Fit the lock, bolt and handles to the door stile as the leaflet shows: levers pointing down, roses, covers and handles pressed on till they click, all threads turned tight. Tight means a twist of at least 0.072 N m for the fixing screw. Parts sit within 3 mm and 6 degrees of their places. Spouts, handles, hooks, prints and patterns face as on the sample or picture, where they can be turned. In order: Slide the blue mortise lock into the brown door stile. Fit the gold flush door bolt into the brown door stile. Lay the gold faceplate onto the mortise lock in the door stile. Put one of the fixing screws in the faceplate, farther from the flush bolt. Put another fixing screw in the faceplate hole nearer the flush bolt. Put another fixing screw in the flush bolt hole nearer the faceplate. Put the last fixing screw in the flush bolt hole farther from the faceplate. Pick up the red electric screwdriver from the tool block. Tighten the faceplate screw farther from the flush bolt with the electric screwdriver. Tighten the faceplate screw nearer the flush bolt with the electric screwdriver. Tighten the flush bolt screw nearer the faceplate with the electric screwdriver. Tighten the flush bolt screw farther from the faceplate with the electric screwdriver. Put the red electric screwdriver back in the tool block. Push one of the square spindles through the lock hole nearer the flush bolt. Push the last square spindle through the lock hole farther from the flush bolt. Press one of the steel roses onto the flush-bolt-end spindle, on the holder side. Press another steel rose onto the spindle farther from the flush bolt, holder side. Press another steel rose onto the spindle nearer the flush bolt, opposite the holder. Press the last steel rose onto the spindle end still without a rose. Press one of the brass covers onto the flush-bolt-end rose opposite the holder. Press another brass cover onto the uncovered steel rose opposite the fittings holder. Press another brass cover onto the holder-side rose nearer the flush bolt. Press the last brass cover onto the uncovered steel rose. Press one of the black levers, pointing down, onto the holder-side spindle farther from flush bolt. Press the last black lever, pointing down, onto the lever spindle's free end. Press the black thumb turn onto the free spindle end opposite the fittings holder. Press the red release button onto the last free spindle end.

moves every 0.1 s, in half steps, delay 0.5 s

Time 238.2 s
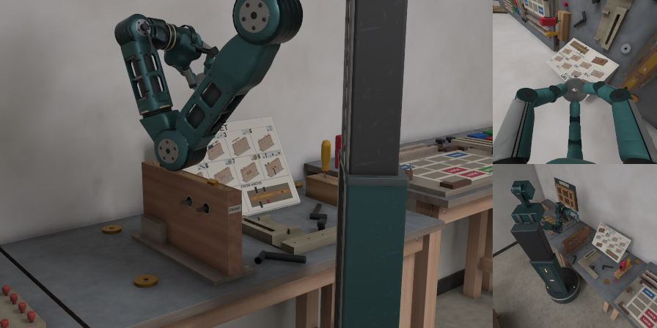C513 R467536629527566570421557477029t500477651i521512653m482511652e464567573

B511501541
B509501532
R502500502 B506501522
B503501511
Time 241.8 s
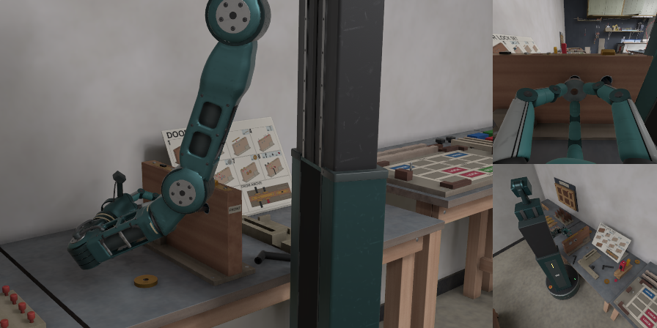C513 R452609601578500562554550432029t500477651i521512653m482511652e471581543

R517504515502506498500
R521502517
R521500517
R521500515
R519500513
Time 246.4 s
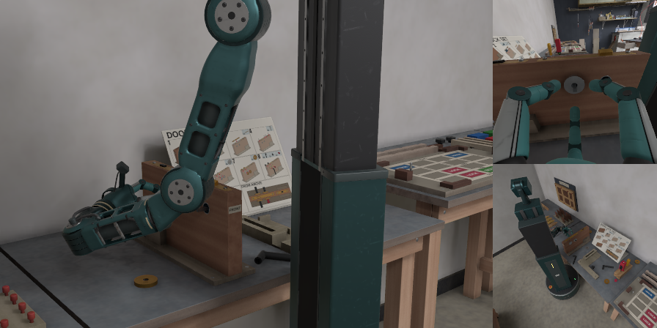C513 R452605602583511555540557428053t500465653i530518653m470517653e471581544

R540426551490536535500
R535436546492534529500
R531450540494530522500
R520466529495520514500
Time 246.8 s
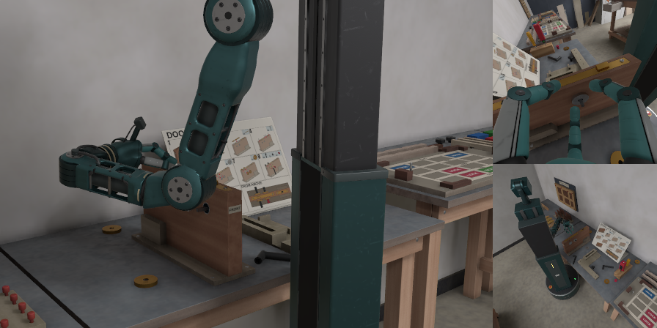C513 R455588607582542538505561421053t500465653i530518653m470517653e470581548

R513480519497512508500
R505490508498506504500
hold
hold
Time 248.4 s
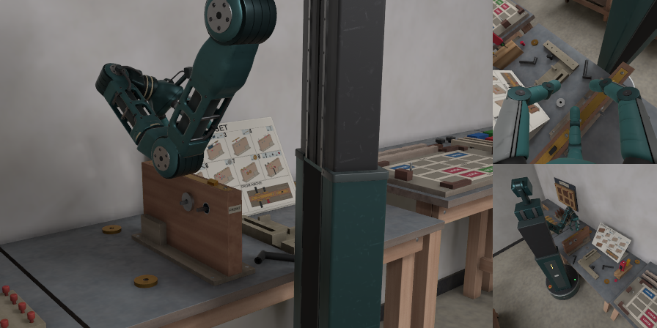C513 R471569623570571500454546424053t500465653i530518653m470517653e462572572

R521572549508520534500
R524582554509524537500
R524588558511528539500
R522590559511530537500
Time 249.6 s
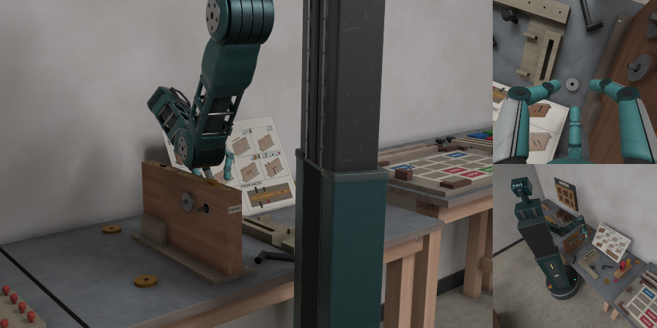C513 R478607646525597492411519459053t500465653i530518653m470517653e475570584

R500518500
R500510500
hold
R500502500500500500500
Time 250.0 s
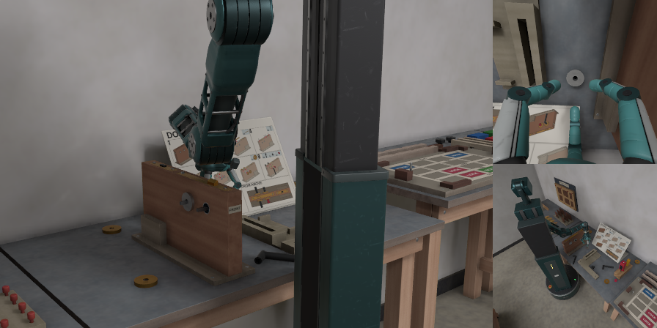C513 R479624652503600497401502484053t500465653i530518653m470517653e480569588

hold
hold
R500510498
R500522498
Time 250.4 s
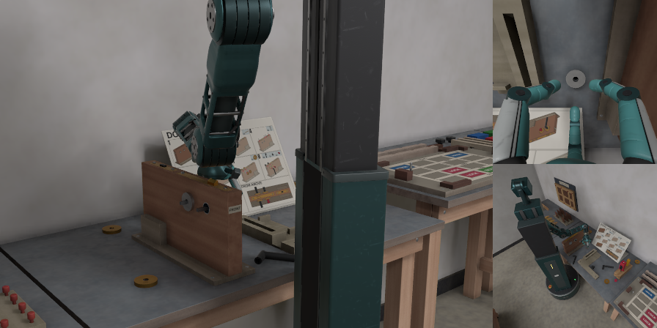C513 R479628652500600500401500486053t500465653i530518653m470517653e481570587

R500538498
R500548498
R500546498500500502500
R498534498t500504500i497498500m503498500
R500524500t500506500i495497500m505497500
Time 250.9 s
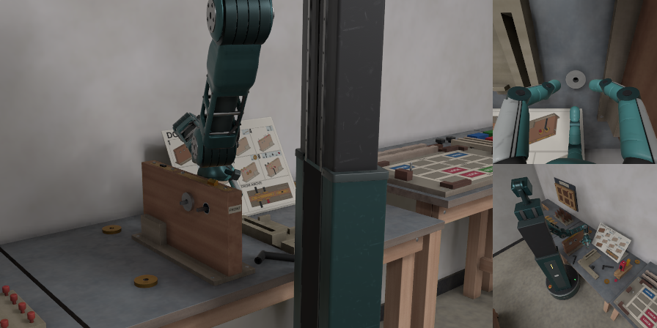C513 R479629652500600500401500486053t500465653i530518653m470517653e481570587

R500518500t500506500i495497500
R500512500t500506500i495497500m505497500
R500506500t500506500i495497500m505497500
R500502500t500506500i495497500m505497500
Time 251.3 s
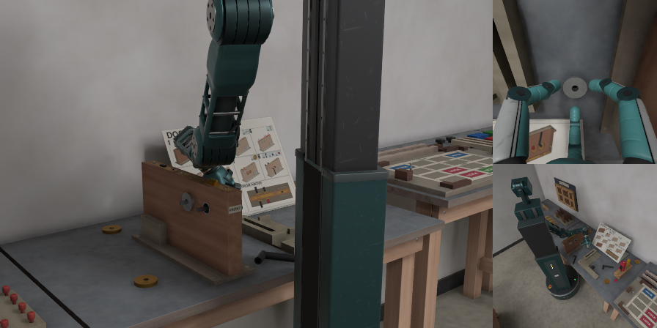C513 R479638652500600500401500486053t500465653i530517653m470517653e481569587

Rt500500499i498499500m501500500
Rt500506498i493496497m506496497
Rt500506497i492495496m508496496
Rt500506498
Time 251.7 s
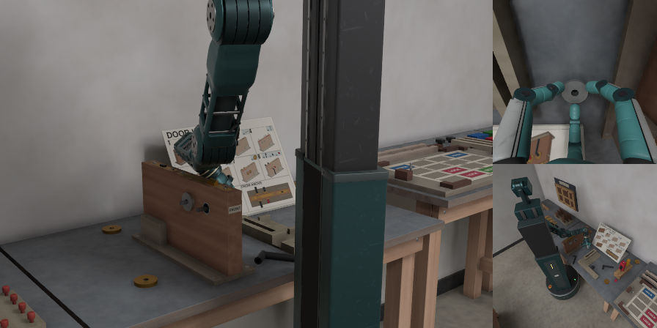C513 R479641652499600500401499486039t500473653i524514653m476514653e481569588

Rt500504498i493496497m507496497
Rt500505499i492495497m508495497
Rt500505498i491495496m509495496
Rt500506498i490494496m510494496
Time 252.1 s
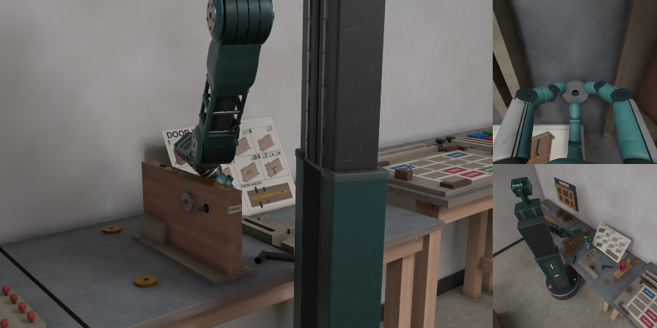C513 R479641652499600500401500486032t500477652i522513652m479512652e481569588

Rt500507497i489493495m511493495
R500500500t500508497i487493495m512493495
R500490500t500509497i486492494m514492494
R500476500i487492494m513492494
R500458500498496494500t500506497i489494495m511494495
R498440498497490488500
R494416496495480480500
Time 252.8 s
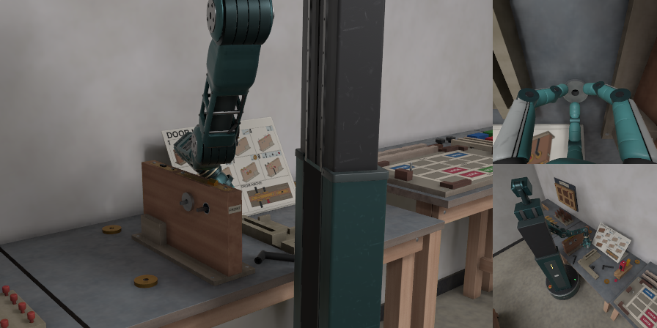C513 R479641652500600500401500486029t500479651i521512652m479512652e481569588

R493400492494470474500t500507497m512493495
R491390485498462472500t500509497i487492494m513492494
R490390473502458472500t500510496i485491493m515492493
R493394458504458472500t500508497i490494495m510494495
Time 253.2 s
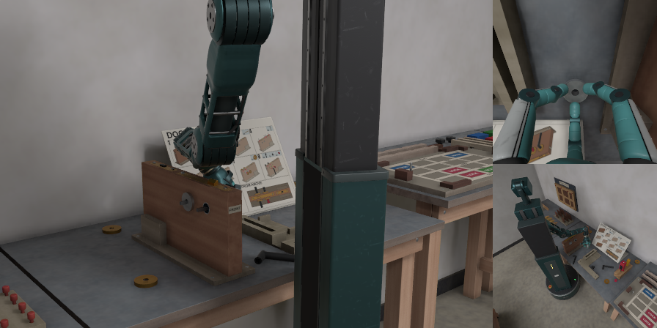C513 R479637652501600499401501485029t500479652i520512652m479512652e481569587

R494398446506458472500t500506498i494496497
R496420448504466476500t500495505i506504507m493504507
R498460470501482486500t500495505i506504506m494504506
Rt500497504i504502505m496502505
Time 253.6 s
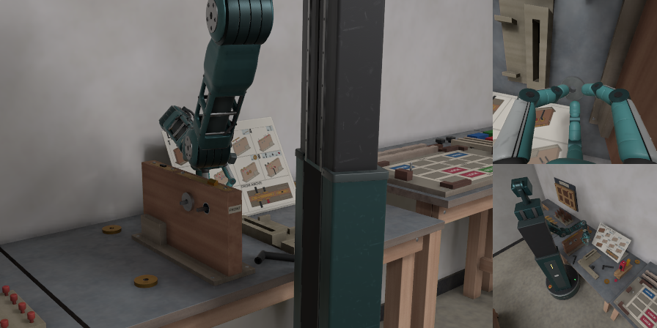C513 R478617650517599499407516467015t500484650i514508649m486508649e477570585

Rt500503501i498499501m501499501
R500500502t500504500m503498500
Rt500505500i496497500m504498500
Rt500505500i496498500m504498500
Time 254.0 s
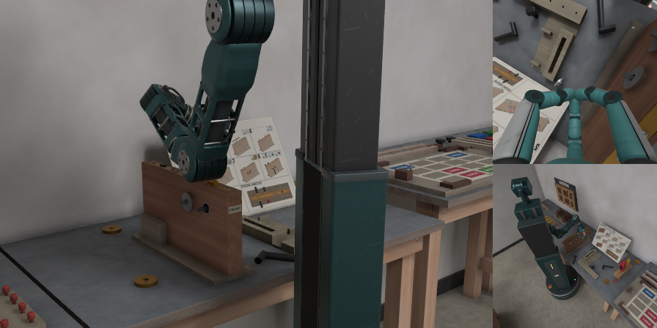C513 R477597641534594510424533444002t500489649i508504648m492505648e475575574

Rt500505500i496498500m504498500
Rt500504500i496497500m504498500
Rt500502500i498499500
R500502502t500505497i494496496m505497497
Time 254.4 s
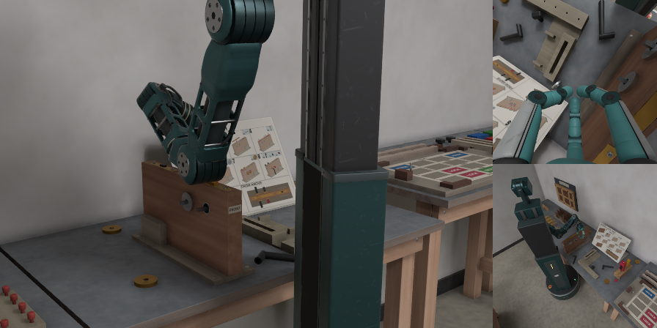C513 R477596640536593510426535442007t500488652i510506652m489506652e475576573

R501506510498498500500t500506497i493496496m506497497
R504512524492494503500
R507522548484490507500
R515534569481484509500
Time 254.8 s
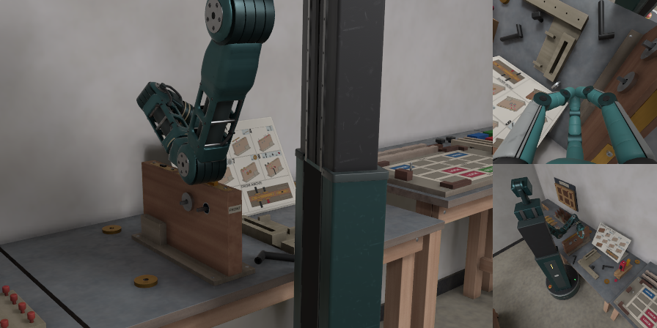C513 R477595640536593510426535442000t500492653i508504653m492505653e475576573

R522548583477476516500
R530558586477468522500
R538562584484464527500
R543566577492462531500
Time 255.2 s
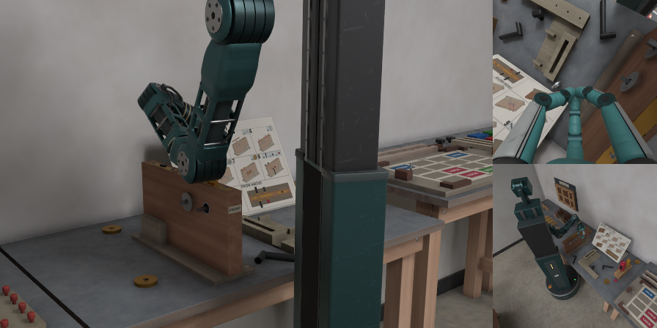C513 R477597642535593509427533440000t500493653i507504653m493504653e475575575

R543564567498462532500
R538558554504464528500i494497497
R526544534505472520500
R515534517505484512500m505497497
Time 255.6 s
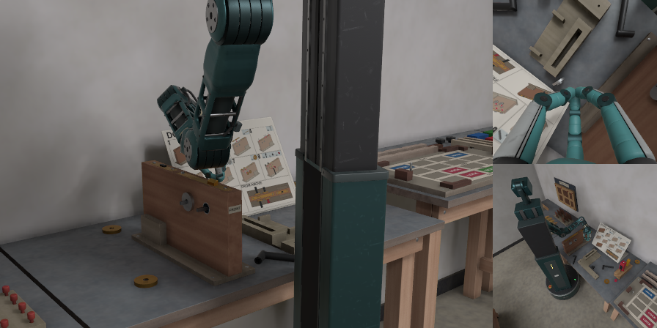C513 R481606658525597498436515425000t500493653i507504653m493504653e478570586

R504520506504492506500t500505498
R500510500502498502500
R500504500i495497497
hold
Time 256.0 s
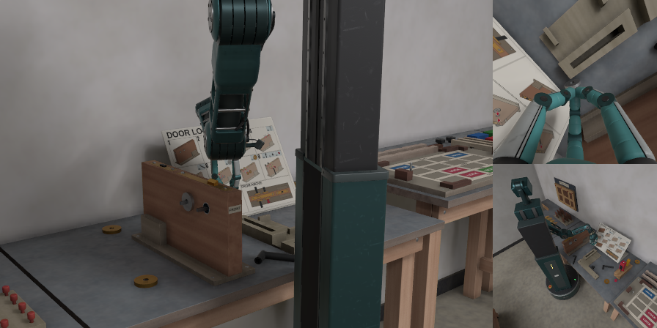C513 R489619671505600497456500410000t500493653i507504653m493504653e488567592

Rt500504497
hold
hold
hold
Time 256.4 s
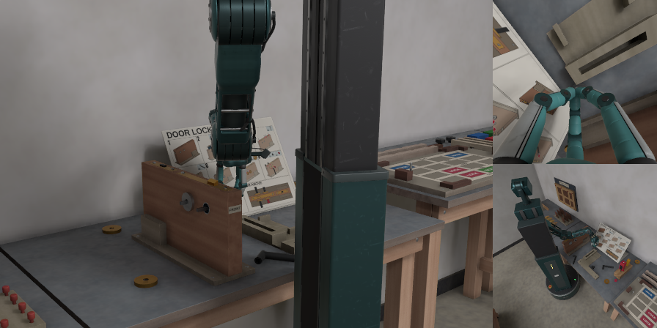C513 R490624674500600500463500407000t500493653i507504653m493504653e491567592

R500510498
R498524498
R498538498
R498542498
R496536496
R494524496
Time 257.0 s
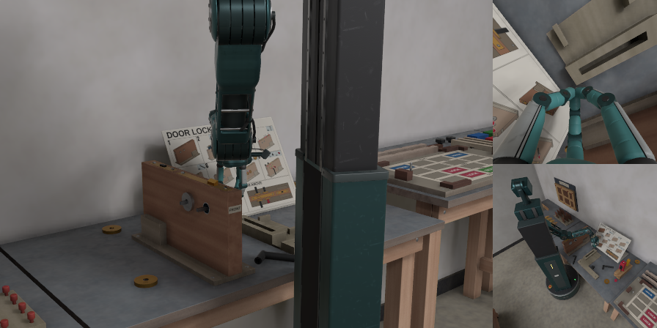C513 R490624674500600500462500407000t500492653i507504653m493504653e491567592

R490512495
R488506495
R488502495
R488500497
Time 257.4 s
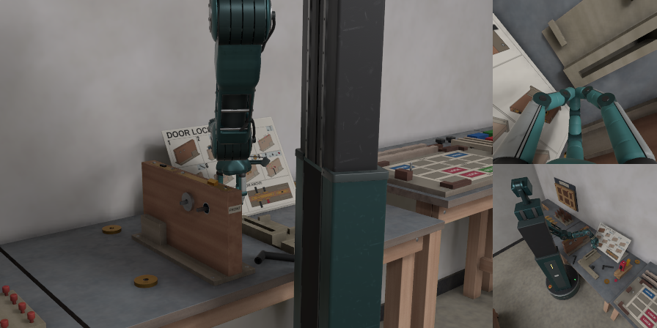C513 R490631673500600500462500407000t500492653i507504653m493504653e491567592

R488498495t500504498
R488498495i496498497m504498497
R490496495t500496499i503502499m497502499
R490490497t500481500i515509500m485509500
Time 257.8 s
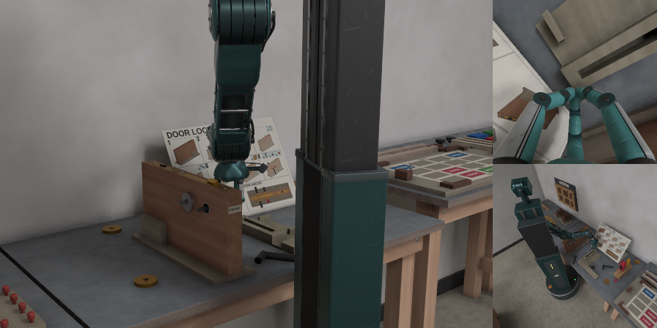C513 R488634673500600500462500407000t500492653i507504653m493504653e490568591

R490484497t500473500i523513500m478513500
R488480495t500477500i521512500m480512500
R486482495t500488500m488507500
R483486493i505503500
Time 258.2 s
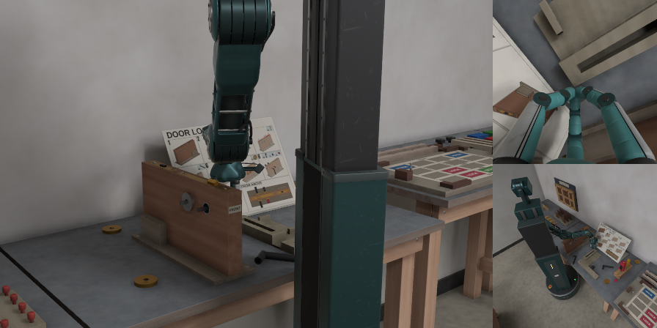C513 R486634672500600500462500407000t500492653i507504653m493504653e489568591

R483490493t500499500
R481490493t500501500
R481490493i499500500
R484492495
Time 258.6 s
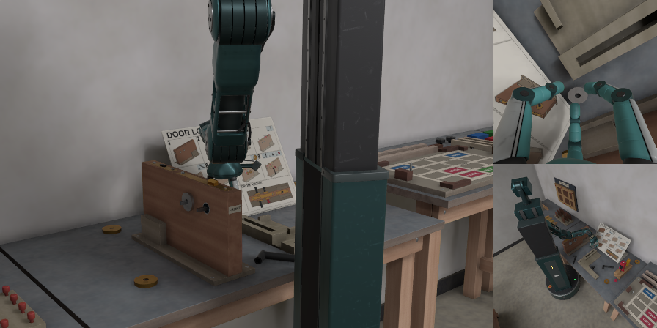C513 R483631671500600500462500407044t500468653i526515653m475515652e488569590

R490496497
R494498498
R496498498
hold
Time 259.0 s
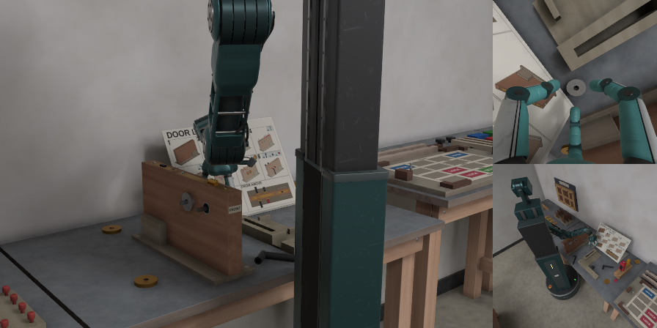C513 R480629670500600500462500407054t500464653i531518652m470517652e486569589

hold
hold
R498510500
R496522498
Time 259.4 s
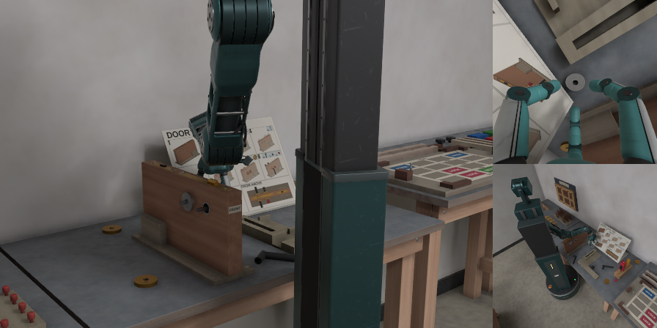C513 R477628669500600500462500407053t500465653i530517652m470517652e485569588

R494540498
R494550498
R494546498
R496534498t500503500i498499500m502499500
R498526498t500505500i496498500m504498500
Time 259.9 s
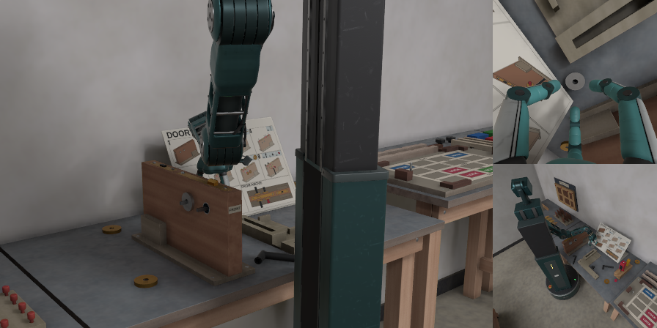C513 R477628669500600500462500407053t500465653i530517652m470517652e485569588

R500520498t500505500i496498500
R500512500t500505500i496498500m504498500
Rt500505500i496498500m504498500
R500502500t500505500i496498500m504498500
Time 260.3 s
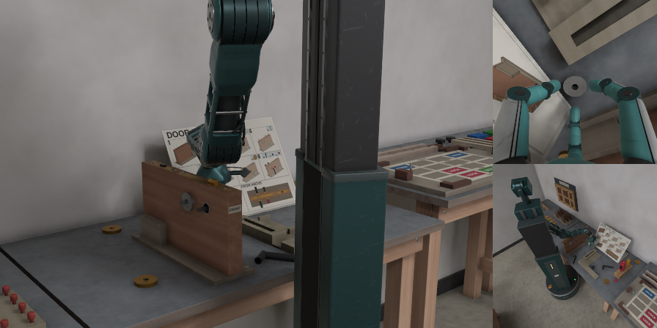C513 R476637668500600499462500407053t500465653i530517652m470517652e484569589

Rt500501500i499499500m504498500
Rt500499500i501500500m504498500
Rm504498501
Rt500502500i499499500m501500500
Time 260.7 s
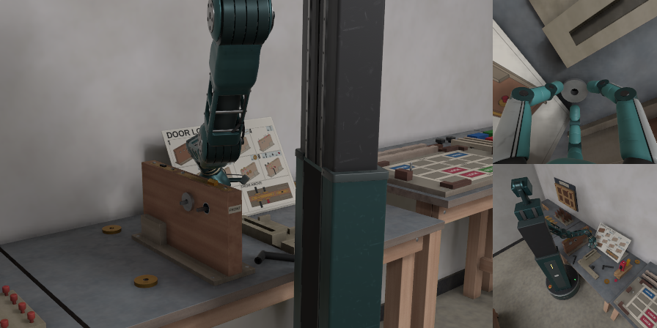C513 R475641668500600500462500407043t500471653i526515652m473515652e484568590

Rt500507498i492495497m506497497
Ri491495497
Rt500507497m506496497
Ri493496498
Rt500504499i493496497m507496497
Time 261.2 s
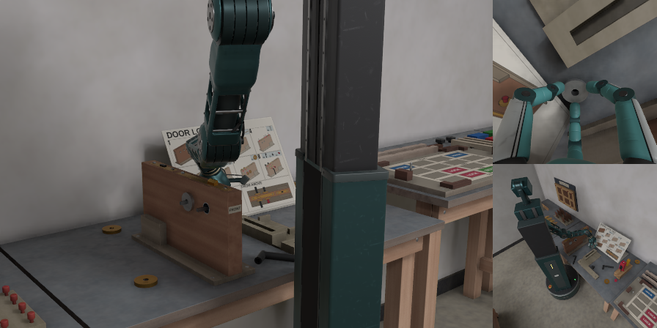C513 R475641668500600500462500407038t500472653i525515653m478512653e484568590

R500502500i491495497m508495497
R500492500t500504498i490494496m509495496
R500478500t500505498i489494496m510494496
R500456498500500498500t500506498i488493495m511494495
R498438494497498492500t500506498i490494496m509495496
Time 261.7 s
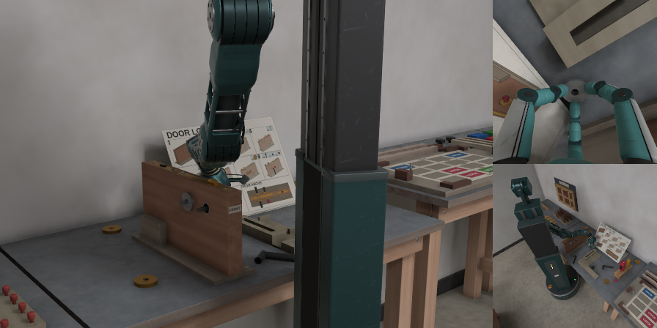C513 R475641668500600500462500407030t500479651i522513652m480511651e484568590

R495416488495498486500
R493400482495498480500t500508496i488493494m510494495
R492392474498498476500t500510496i487492494m511493494
R490390465500496474500t500511495i485491492m513492493
R489392455502494472500
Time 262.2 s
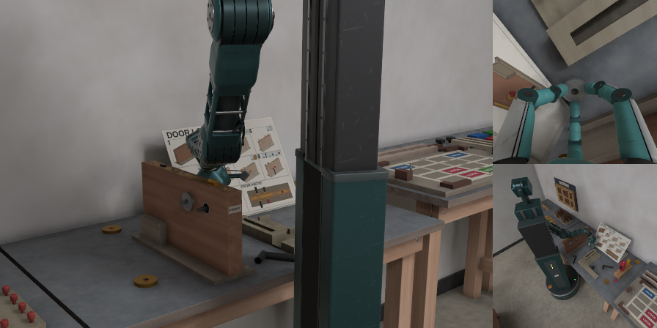C513 R476637668501600500462500407029t500478651i522512652m481511651e484569589

R488398447506492472500
R487406435510490469500
R483414425512488467500
R480426413514486465500
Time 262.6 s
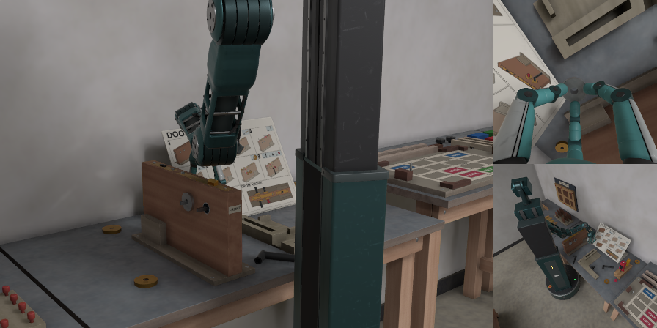C513 R475618665513599498464503407029t500477652i521512652m482510651e481569587

R475436405513484463500
R473452396513482459500
R468466392515480457500
R466486388513478453500
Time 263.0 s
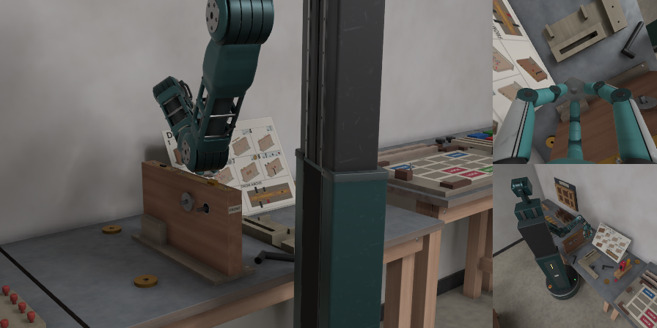C513 R473597654532595504471514405029t500477651i521512652m482510651e476572581

R464502388513476451500
R462522390513476451500
R463538394511476451500
R469556402511476453500
